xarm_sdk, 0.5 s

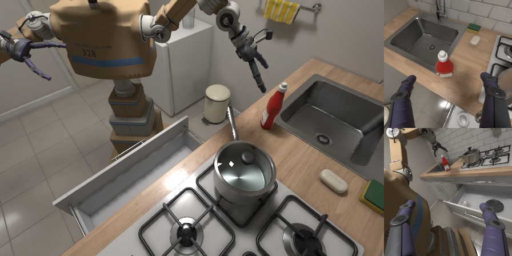R 280 -100 683, 4 94 -35, 90 -19 -40, 126, tips 0 -74 146, 0 74 147. L 344 693 686, 18 65 -74, 96 -27 0, 126, tips 0 75 146, 0 -74 147. Camera 913 454 1065, -64 -2 -77, -4 100 1
right.set_servo_cartesian([280.0, -100.4, 682.6, -131.1, -57.6, 34.1])
right.set_gripper_position(850)
right.move_thumb(0.0, -74.4, 146.1)
right.move_index(0.0, 73.6, 146.7)
left.set_servo_cartesian([343.8, 692.7, 685.5, -179.8, -42.2, 74.3])
left.set_gripper_position(850)
left.move_thumb(0.0, 74.5, 146.0)
left.move_index(0.0, -73.9, 146.6)

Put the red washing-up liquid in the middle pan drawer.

right.set_servo_cartesian([279.4, -100.8, 682.5, -131.1, -57.7, 34.1])
left.set_servo_cartesian([345.3, 704.8, 661.2, -179.9, -38.9, 77.9])
left.set_gripper_position(729)
left.move_thumb(0.0, 62.5, 146.0)
left.move_index(0.0, -61.9, 146.6)
